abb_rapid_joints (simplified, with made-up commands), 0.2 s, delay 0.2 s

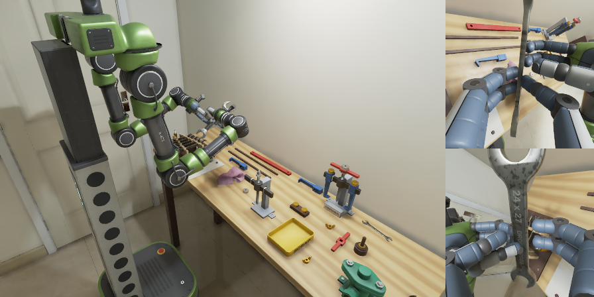R joints 2 3 111 98 -93 79, 506 -10 1116, 32 84 -44, 48 -54 -69, 30, tips 0 -24 129, 12 23 130, -12 23 130. L joints -2 -3 122 84 -88 84, 480 4 1103, 41 -70 -58, -41 -71 57, 0, tips 0 8 144, 12 -8 147, -12 -8 146. Torso joints 694. Base. Camera -229 -1063 1679, 51 70 -50, 80 -60 -2
T_ROB_R: MoveAbsJ [2.3,3.0,110.6,98.1,-93.0,78.8], v10, fine, tool0;
T_ROB_R: g_MoveTo 29.7;
T_ROB_R: Set_thumb [0.0,-23.8,129.3];
T_ROB_R: Set_index [11.5,23.0,130.5];
T_ROB_R: Set_middle [-11.5,23.0,130.1];
T_ROB_L: MoveAbsJ [-1.6,-2.9,122.2,83.9,-88.4,83.9], v10, fine, tool0;
T_ROB_L: g_MoveTo 0.0;
T_ROB_L: Set_thumb [0.0,8.3,144.3];
T_ROB_L: Set_index [11.5,-7.9,146.7];
T_ROB_L: Set_middle [-11.5,-7.9,146.3];
Set_torso [693.8];
Set_base [0.0,0.0,0.0];

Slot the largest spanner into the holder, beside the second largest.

T_ROB_R: MoveAbsJ [6.8,2.2,115.5,100.4,-96.4,83.6], v100, fine, tool0;
T_ROB_R: g_MoveTo 31.0;
T_ROB_R: Set_thumb [0.0,-24.2,129.1];
T_ROB_R: Set_index [11.5,24.0,130.4];
T_ROB_R: Set_middle [-11.5,23.4,130.0];
T_ROB_L: MoveAbsJ [-1.3,-3.7,124.5,79.3,-89.7,88.1], v100, fine, tool0;
T_ROB_L: Set_thumb [0.0,-18.7,127.3];
T_ROB_L: Set_index [11.5,19.1,130.7];
T_ROB_L: Set_middle [-11.5,18.0,131.8];
Set_base [0.1,-0.2,0.0];
